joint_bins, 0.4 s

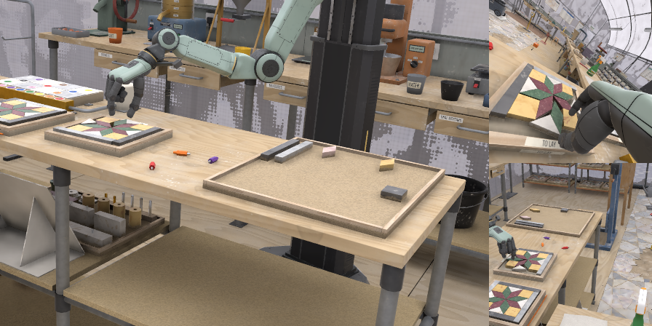R joints 30 18 90 21 -65 -27, 675 -244 60, 19 -2 -98, 98 -8 19, 27, tips 20 25 149, 20 88 150, 7 52 89, -13 49 79. Torso joints 714. Base. Camera 1836 1290 535, -71 -63 -31, -68 73 8

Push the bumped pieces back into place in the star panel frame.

128 129 115 139 152 118 59 128 128 128 128 128 128 128 128 128 128 128 128 128 128 128 128
